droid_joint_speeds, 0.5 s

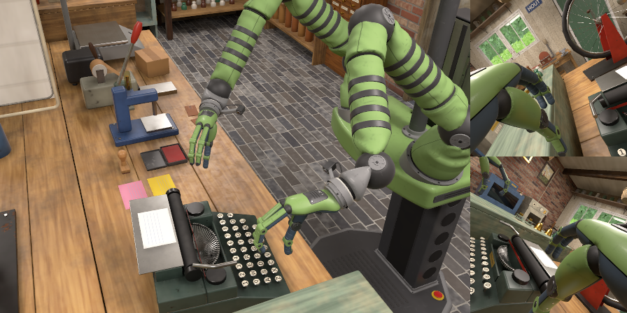R joints -9 41 -7 104 -68 -44 26, 722 -8 197, 38 50 -78, 46 62 63, 94, tips 15 -14 145, 23 95 144, 6 95 144. L joints -43 57 -90 116 -47 -57 66, 700 407 254, 50 2 -87, -87 -3 -50, 62, tips 15 -2 145, 24 -79 144, 6 -79 144. Torso joints 518. Camera 1034 1001 945, -31 -76 -57, -93 38 0

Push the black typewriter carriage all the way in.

done
